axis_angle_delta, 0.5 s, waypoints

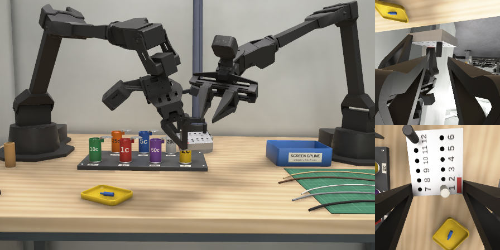R 397 -59 966, -24 27 -93, 97 14 -21, 55. L 360 0 1008, 71 -41 -57, 44 89 -10, 24. Camera 1092 -71 1106, -99 4 -16, 3 100 2

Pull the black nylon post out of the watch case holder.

right position: 0.0 0.0 0.0; rotation: -0.31 -0.69 0.66 0.1; gripper: 5.0
left position: 1.2 -0.7 -1.6; rotation: 0.00 -0.96 -0.29 1.7
